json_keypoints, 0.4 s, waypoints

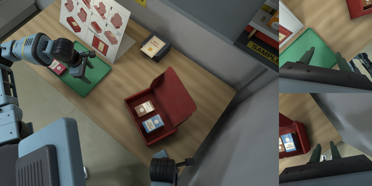R 592 -52 131, 27 4 -96, 11 -99 -1, 30. L 401 449 97, 28 -12 -95, -41 -91 0, 70. Base. Camera 450 -45 1003, 15 34 -93, 94 -34 3
{"right": {"points": [560.5, -56.6, 246.7, 589.6, -27.2, 131.4, 595.2, -76.8, 130.9]}, "left": {"points": [368.0, 463.5, 211.6, 382.8, 407.4, 97.3, 419.7, 490.0, 97.3]}, "base": [0.0, 0.0, 0.000]}

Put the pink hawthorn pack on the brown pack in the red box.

{"right": {"points": [560.6, -56.5, 246.9, 589.7, -27.1, 131.6, 595.3, -76.7, 131.2]}, "left": {"points": [262.5, 579.2, 201.7, 254.1, 521.3, 87.5, 319.9, 583.4, 87.1]}, "base": [-0.1, -0.2, 0.000]}
